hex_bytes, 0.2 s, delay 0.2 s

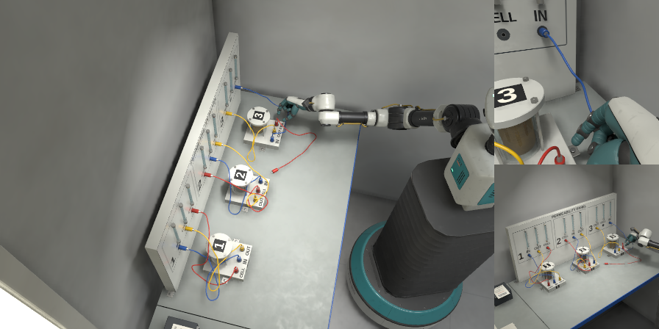R 134 1674 1308, -56 79 -23, -52 -12 84, 15, tips 15 26 124, 16 68 125, 6 44 74, -10 40 65, -22 39 59. Base. Camera 1762, -1 85 53, 100 1 0

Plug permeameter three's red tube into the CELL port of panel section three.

8EC6686E6945717648F2D8077E98027FB80F8018018008098007FF7FA7FA800806800800800
